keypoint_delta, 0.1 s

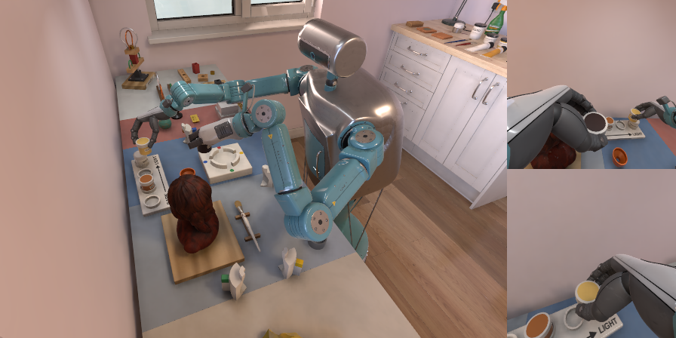R -374 619 832, -21 78 -59, -94 0 33, 40, tips 15 18 124, 21 74 125, 4 72 125. L -130 479 671, -44 67 60, 81 0 59, 40, tips 16 -18 124, 21 -73 125, 5 -72 125. Base. Camera 759, 2 66 75, 100 -2 0

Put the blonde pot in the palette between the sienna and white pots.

R500500500486499505514499496t501516497i500490498m500495499 L500500500488499491513499509t501484497i499511498m500505499 B507495489
